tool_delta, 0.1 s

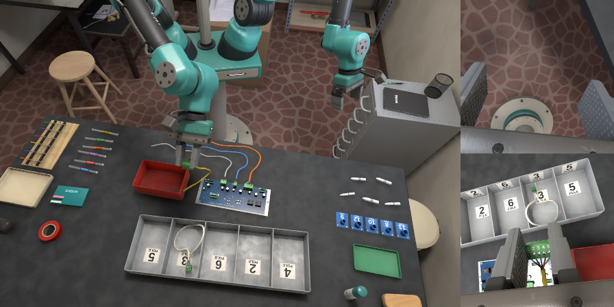R -107 564 333, -15 68 -72, -98 -1 19, 24. L 409 713 669, 16 92 -37, -80 -11 -60, 94. Camera 851, 0 85 53, 100 1 0

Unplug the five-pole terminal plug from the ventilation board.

R545511516500506500476 L500500500
